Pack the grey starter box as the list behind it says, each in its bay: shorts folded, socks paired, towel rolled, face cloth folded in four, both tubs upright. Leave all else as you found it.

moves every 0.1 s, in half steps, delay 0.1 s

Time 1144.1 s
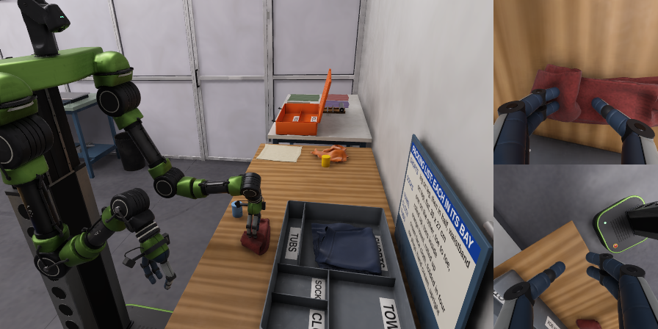C525 R434665417500600500422500562030t500476645i512523647m488523646e351659440 L500704521496599488528513595047t500532645i512468646m488469647e415651536

L501504506527500492500
hold
L501500504
Li500501501m500501500
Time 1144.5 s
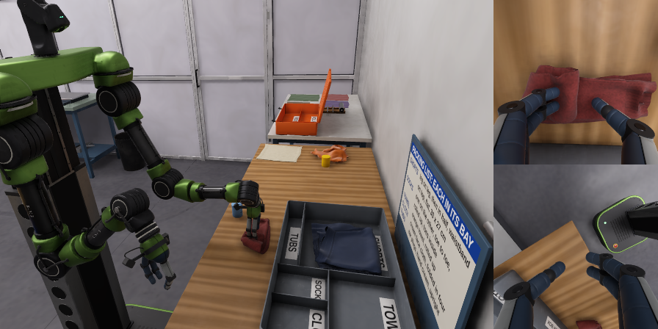C525 R434665417500600500421500562030t500476645i512523647m488523646e351659440 L501705522500600500529500596047t500532645i512468646m488469647e414651534

hold
hold
L498494502i500502500
L498490502502500498500
L498482500
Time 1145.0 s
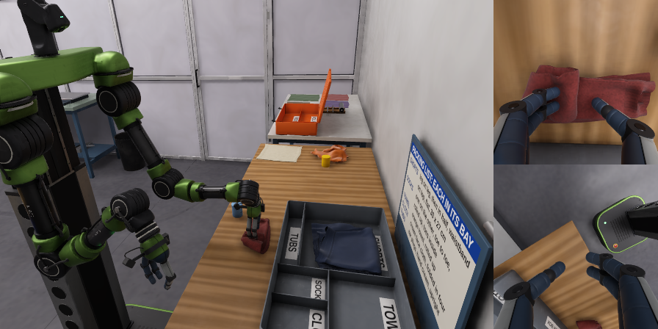C525 R434665417500600500422500562030t500476645i512523647m488523646e351659440 L501704522500600500529500596046t500532645i512469647m488469647e414651534

L498476500504500499500
L498470500504500499500
L498466498504500499500
L497466492506502497500i500499500
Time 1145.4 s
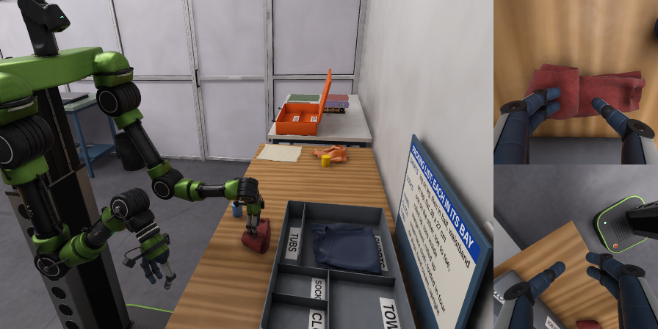C525 R434665417500600500421500562030t500476645i512523647m488523646e351659440 L501699522500600502529498596046t500532645i512470647m488469647e414651534

L496468486508502497500
L495474479508502497500
L494482473510500496500
L493486469512502496500
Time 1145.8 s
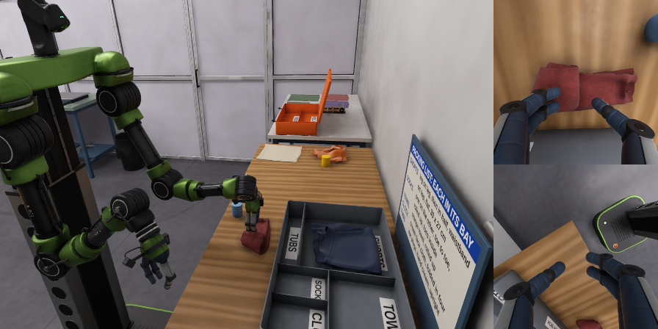C525 R434665417500600500421500562030t500476645i512523647m488523646e351659440 L500695519503600507530493595046t500532645i512469647m488469647e414651532

L491486467512502496500
L491486467512502496500
L491488467512502496500
L491488467512502496500
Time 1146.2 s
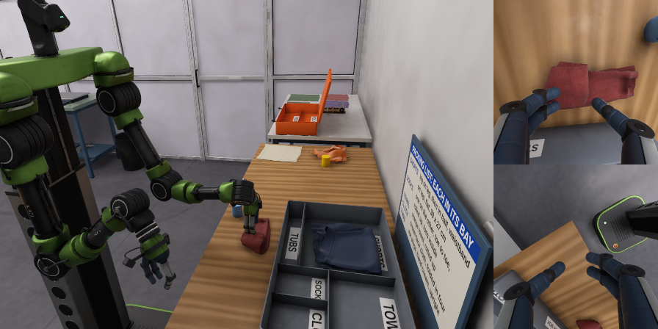C525 R434665417500600500422500562030t500476645i512523647m488523646e351659440 L499692513505599514530485594046t500532645i512469647m488469647e415650528

L491488469510502496500
L493488471510502496500
L494488473508502499500
L495490479508500499500
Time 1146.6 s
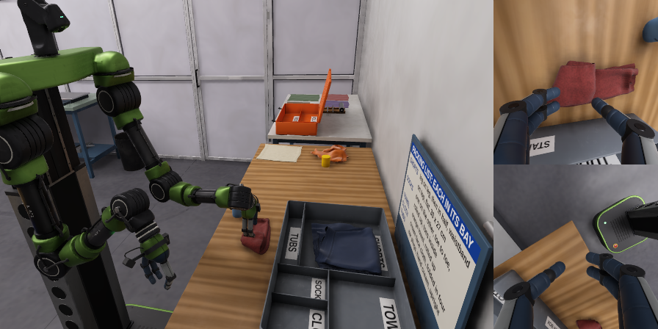C525 R434665417500600500421500562030t500476645i512523647m488523646e351659440 L498690507507598520531479593046t500532645i512469647m488469647e415649525

L495492483506500499500
hold
hold
hold
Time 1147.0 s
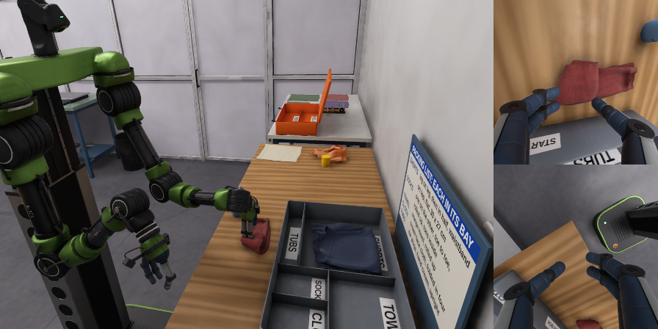C525 R434665417500600500421500562030t500476645i512523647m488523646e351659440 L497690505507597523531476592046t500532645i512469647m488469647e415648523

hold
L498506498500496498500t500508500i500492500m500492500
L497514494500490498500
L496524490500482500500
L496534488500478500500
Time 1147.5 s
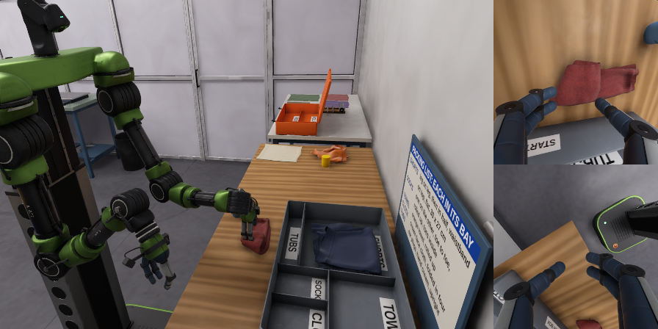C525 R434665417500600500422500562030t500476645i512523647m488523646e351659440 L497692504507597523526476593060t500539645i512462647m488463647e417647522

L498544490500482500500
L497548496m500499500
L498548500
L496544503
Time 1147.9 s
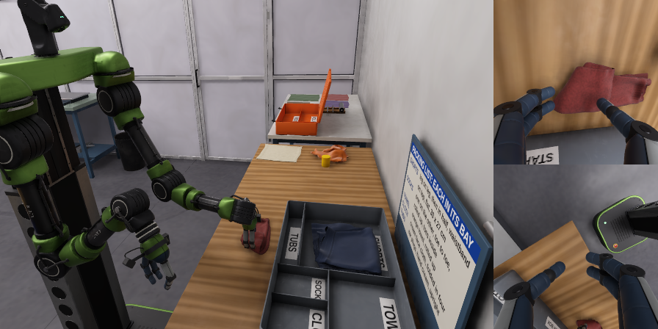C525 R434665417500600500421500562030t500476645i512523647m488523646e351659440 L497700503505597524519476595062t500540645i512461647m488462647e419646520

L498536500
L498526500
L498514500
hold
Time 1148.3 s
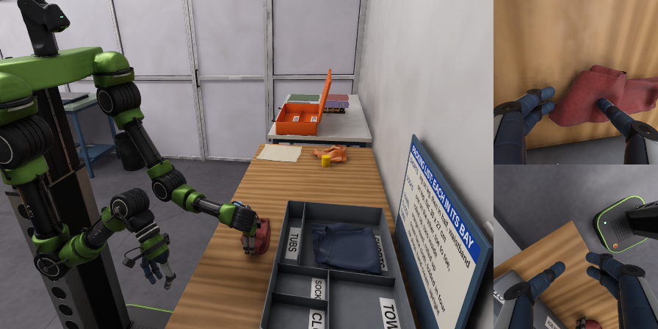C525 R434665417500600500422500562030t500476645i512523647m488523646e351659440 L497706503505597524519476595062t500540645i512461647m488461647e419645520

hold
hold
L501500504502500500500t500496500i500504500m500504500
L501500506506500499500t500495500i500505500m500505500
L501500506508500499500t500495500m500505500
